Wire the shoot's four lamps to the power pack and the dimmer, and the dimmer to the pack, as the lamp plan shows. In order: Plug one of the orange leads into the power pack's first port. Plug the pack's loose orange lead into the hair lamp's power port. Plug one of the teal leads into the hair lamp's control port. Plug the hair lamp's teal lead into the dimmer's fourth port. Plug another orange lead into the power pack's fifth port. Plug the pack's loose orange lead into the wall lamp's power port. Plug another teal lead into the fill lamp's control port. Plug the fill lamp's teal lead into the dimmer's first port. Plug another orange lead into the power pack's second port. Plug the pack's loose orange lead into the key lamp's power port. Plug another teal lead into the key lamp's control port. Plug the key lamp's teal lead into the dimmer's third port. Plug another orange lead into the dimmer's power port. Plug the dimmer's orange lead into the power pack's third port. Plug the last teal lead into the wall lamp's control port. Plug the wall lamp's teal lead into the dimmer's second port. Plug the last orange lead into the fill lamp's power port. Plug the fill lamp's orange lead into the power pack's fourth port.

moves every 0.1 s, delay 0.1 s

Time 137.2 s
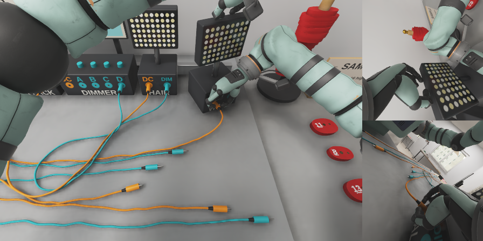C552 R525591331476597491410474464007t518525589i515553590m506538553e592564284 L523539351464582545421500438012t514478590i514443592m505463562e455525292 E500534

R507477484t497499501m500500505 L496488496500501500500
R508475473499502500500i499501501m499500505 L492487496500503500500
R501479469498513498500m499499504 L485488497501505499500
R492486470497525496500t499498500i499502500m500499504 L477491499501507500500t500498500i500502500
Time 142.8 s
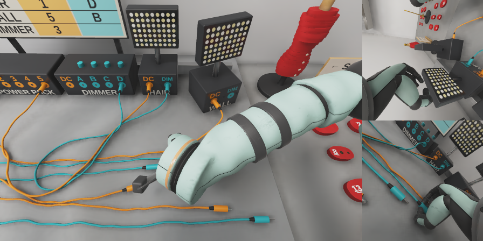C552 R497601296499600500491500600001t515529590i515549591m505536562e569541294 L475533356494582557401500489008t515476591i515446591m505464563e412536289 E500534

Rm500500497
Rm500500497
Ri504481488
Rm500500497
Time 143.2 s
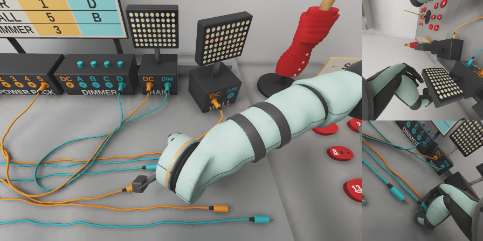C552 R497601296499600500491500600000t515530589i516548590m505537558e569541294 L475533356494582557401500489008t515476591i515446591m505464563e412536289 E500534

Rt503519489i505481487
R500499498
R500493498t503520488i505480486m500500498
R500484499
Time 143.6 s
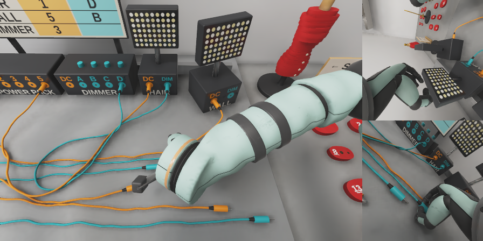C552 R497601296499600500491500600000t515531589i515548591m505537555e569541294 L475533356494582557401500489008t515476591i515446591m505464563e412536289 E500534

R499470501500498500500
R497460505500493499500m500501499
R489464514500481499500
R481474523500469500500
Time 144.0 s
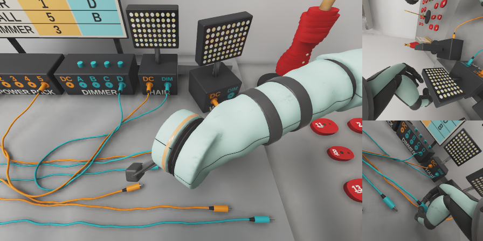C552 R496587298500600500482500598000t515531589i515548591m505537553e571533294 L475532356494582557401500489008t515476591i515446591m505464563e412536289 E500534

R479485529500464501500
R478492531501462501500
R477495530501461501500e498534501
R477496529500461501500e489530501
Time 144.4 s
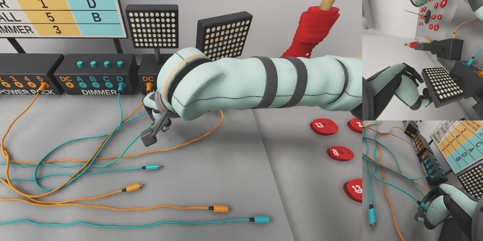C552 R486582311501600499433501574000t515531589i515548591m505538553e575543293 L475533356494582557401500489008t515476591i515446591m505464563e412536289 E500534

R477497529500462501500
R479497527501464502500
R483498521501472502500
R488498514501480501500
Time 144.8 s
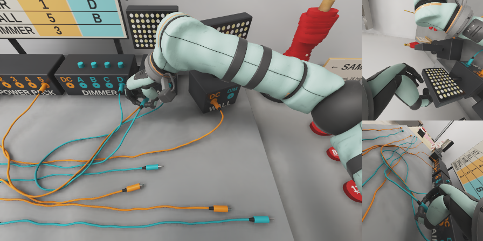C552 R476581324501600499404501528000t515531589i515548591m505538553e567552294 L475533356494582557401500489008t515476591i515446591m505464563e412537289 E500534

R494498506501490500500
hold
hold
R501499499500500501500
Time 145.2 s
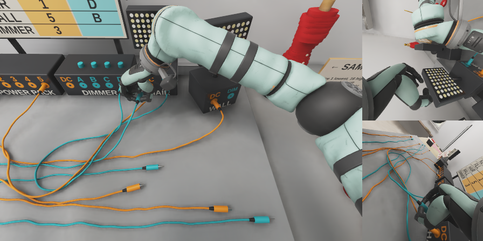C552 R474580326501600500401501515000t515531589i515548591m505538553e561553295 L475533356494582557401500489008t515476591i515446591m505464563e412537289 E500534

hold
hold
hold
B500504500
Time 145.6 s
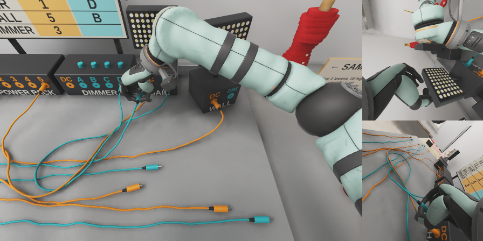C552 R474580327500600500401500515000t515531589i515548591m505538553e561553295 L475533356494582557401500489008t515476591i515446591m505464563e412537289 E500534

B500510500
B500517500
B500525500
B500532500
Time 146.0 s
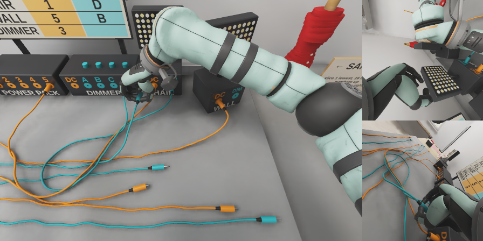C552 R473580327499600500401499515000t515531589i515548591m505538553e562553295 L475533356494582557401500489008t515476591i515445591m505464563e413537289 E500534

B500538499
B500544499
B500549500
B500554500
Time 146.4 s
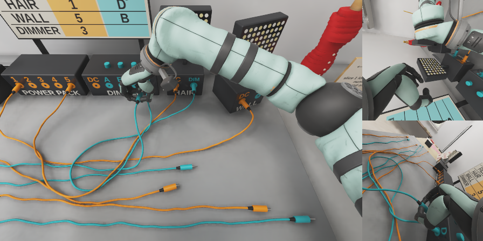C552 R473580327499600500401500515000t515531589i515548591m505538553e563553295 L475533356494582557401500489008t515476591i515445591m505464563e415537289 E500534

B500559500
B500563500
B500566500
B500568499
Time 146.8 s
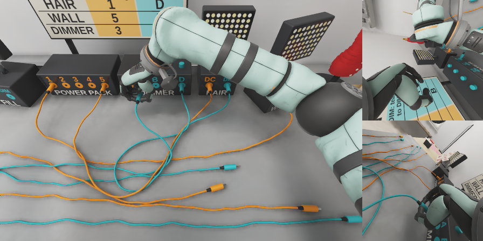C552 R474581327500600500401500515000t515531589i515548591m505538553e565553295 L475533356494582557401500489008t515476591i515445591m505464563e416537289 E500534

B500570499
B500571500
B500571500
B500570500
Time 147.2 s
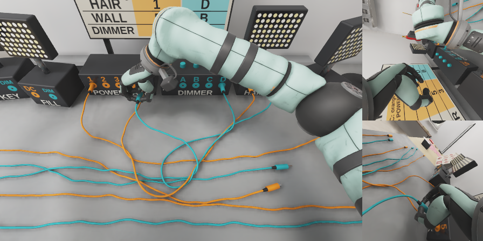C552 R474581327500600500401500515000t515531589i515548591m505538553e565553295 L475533356494582557401500489008t515476591i515445591m505464563e416537289 E500534

B500568500
B500566499
B500563499
B500559500
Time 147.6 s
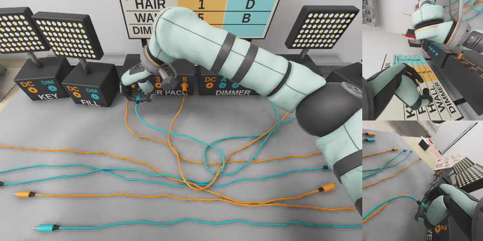C552 R474581327500600500401500515000t515531589i515548591m505538553e565553295 L475533356494582557401501489008t515476591i515445591m505464563e416537289 E500534

B500555500
B500550500
B500544500
B500538500
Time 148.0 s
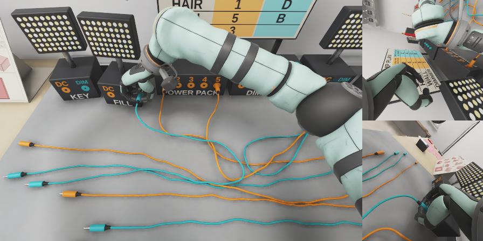C552 R474581327500600500401500515000t515531589i515548591m505538553e564553295 L476533356494582557401501489008t515476591i515445591m505464563e416537289 E500534

B500532500
B500525499
B500518499
B500511500
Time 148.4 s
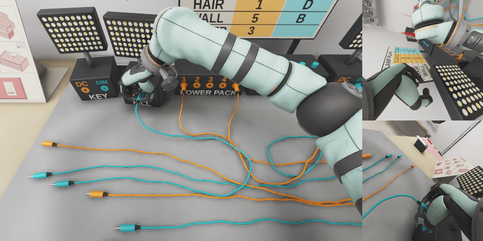C552 R474581327500600500401500515000t515531589i515548591m505538553e563553295 L476533356494582557401501489008t515476591i515445591m505464563e415536289 E500534

hold
hold
R503500499 L502500498
R504509500 L498507498
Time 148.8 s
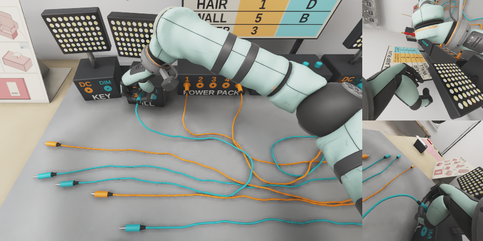C552 R474581327500600500401500515000t515531589i515548591m505538553e561553295 L476533356494582557401500489008t515476591i515445591m505464563e413536289 E500534

R506518501500501500500 L496513498500499500500
R508521502 L497515498
R509519503500501500500 L500513499
R507511505 L502510499
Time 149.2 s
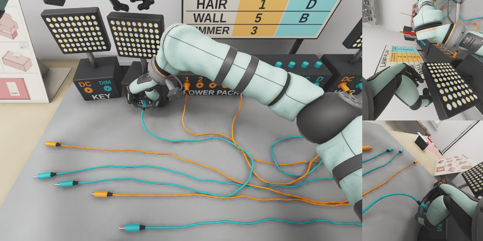C552 R477589328500600499401500516000t515531589i515548591m505538553e564558294 L474539356493582557401500488008t515476591i515445591m505464563e410540288 E500534

R504504506 L501507498
R502501503 L500505498499500501500
R501500501 Li500500501
hold
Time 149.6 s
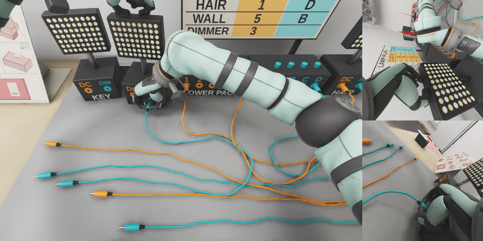C552 R478592330500600499401500516000t515531589i515548591m505538553e564560294 L474541356493582557401500488008t513475590i515445590m505464563e409542288 E500534

hold
Li500500502
Lt503500501
hold
R499498500 Li500500502
Lt503500501
Li500500502
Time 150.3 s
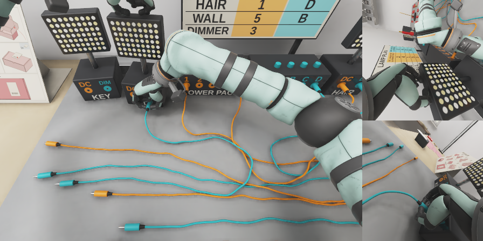C552 R478592331500600499401500517000t515531589i515548591m505538553e564560294 L474541356493582557401500488008t514475590i515446591m505464563e409542288 E500534

Lt504500501
Li500500502
R501498501 Lt504501501
R501498503 Li500499502
R501499505499500500500
R501499505
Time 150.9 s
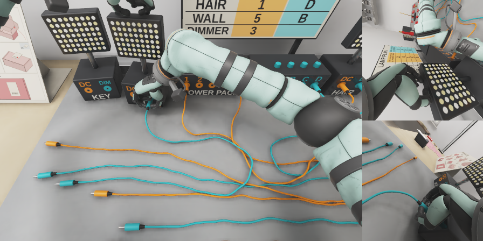C552 R478591332500600499401500517000t515531589i515548591m505538553e563560294 L474540356493582557401500488008t514475590i515446591m505464563e409542289 E500534

R501498504
R501498502 Li500499503
hold
R501499501500501500500 L500506501
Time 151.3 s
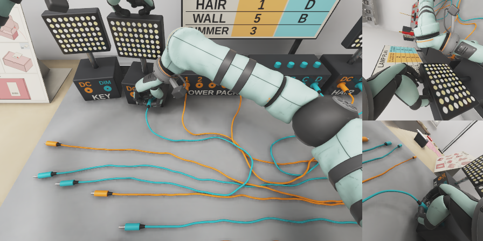C552 R478591333500600499401500516000t515531589i515548591m505538553e562560294 L474540356493582557401500488008t515475590i515446592m505464563e410542289 E500534

Lt503501502
Li500498502
R501499502
R501499504
R502499506 Lt502501501i500498501
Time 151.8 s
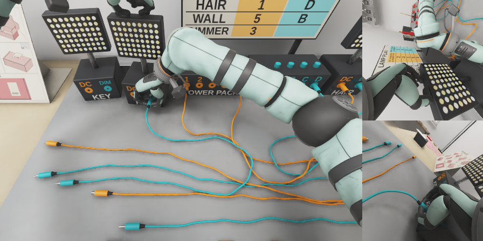C552 R478591333500600499401500517000t515531589i515548591m505538553e562560295 L474540356493582557401500488008t515475590i514446592m505464563e410542289 E500534

R503500507 Lt502502502
R503499506
R503499507 Li500499501
R504499509
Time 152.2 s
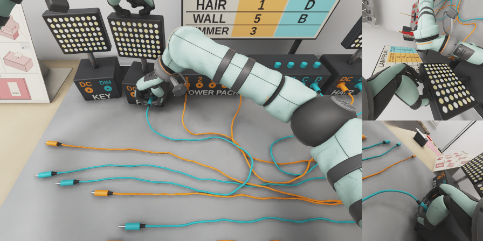C552 R478591335500600499401500517000t516531589i515548591m505538553e562560295 L474540356493582557401500488008t515474590i514445592m505464563e410542289 E500534

R504499510 Lt502503502
R504499509
Lt502504502i500500501
hold
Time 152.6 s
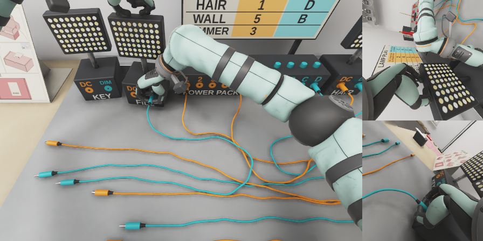C552 R479592337500600499401500517000t518531589i515548592m505538553e561560295 L474541357493582557401500488008t515474590i514445592m505464563e410542289 E500534

hold
R502499501t500511495i502488494 L502500500t502506502i500497501
R500498498500500500500t500499500i500499500 L502496499500500500500t501507502
R500498498i499500500 L502495498
Rt500499499i498501499 Lt500504501i500500499
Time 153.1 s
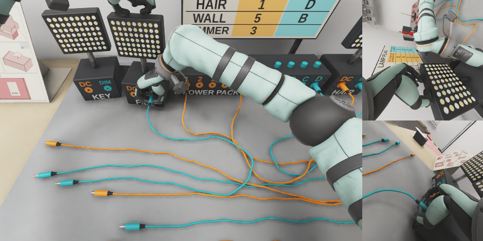C552 R479591336500600499401500516001t518530590i517549593m505538553e561559294 L475540356493582557401500488012t516478591i514443593m505464563e410541288 E500534

Rt500499499i500502499 Lt499500500
R501498498t500498499i500502499 Lt499497499
Rt500497500i499503499
Lt499497499
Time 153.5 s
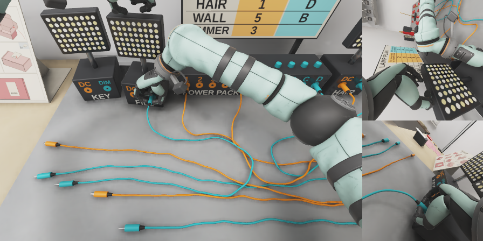C552 R479591336500600499401500516004t518527589i515551592m505538553e561559294 L475539355493582557401500488015t515480592i515443592m505464563e410541288 E500534

Rt498499501i499502500m500499504
R500497498m500499506 L500497499
R500491496t498500501m500499506 L499491496
R500483493m500500505 L495485491500498500500
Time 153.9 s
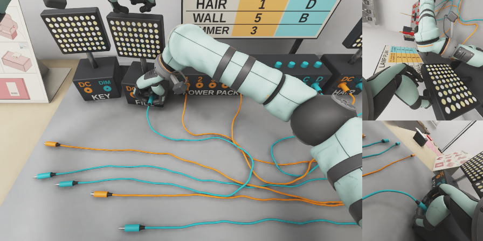C552 R478591335500600499401500516007t516525590i515554591m505536557e561559294 L475539355493582557401500488012t514478591i515443592m505464563e410540288 E500534

R499477483t499499500 L483489484498494498500
R497472474 L470498478497490496500
R497463476501500500500m500500501 L460507475496486495500
R499454483502500500500 L455514473495484495500
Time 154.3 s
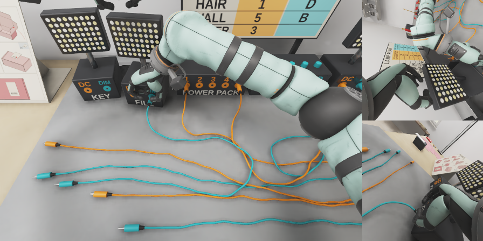C552 R478582329500600499401500517008t515525590i515554592m505536561e564554294 L467535349491583555402503480012t514478591i514443592m505464563e402538283 E500534

R503449495503501499500 L453517473495484495500
R505447505503501499500 L453517473495484495500i500501500
R505446510503500499500 L453517472494484494500t500498499i500503499m500500499
R505446511504500499500 L453517472494484494500t500499500i500501500m500499500
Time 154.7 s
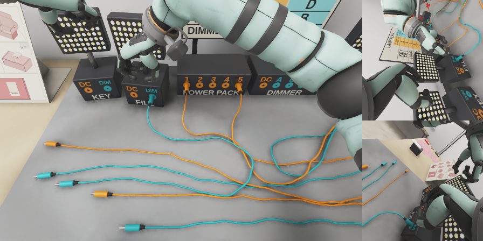C552 R478560327501600504402500518008t515524590i515554592m505536562e564541295 L447543337486587547411509456012t514478591i514443592m505464563e383540267 E500534

R506446512505501499500 L453516472495484495500m500499500
R507447513505501499500 L453517472495484495500m500500501
R509450518507501499500 L453517472494484494500
R510455524509501499500 L456517472494484495500e512427433
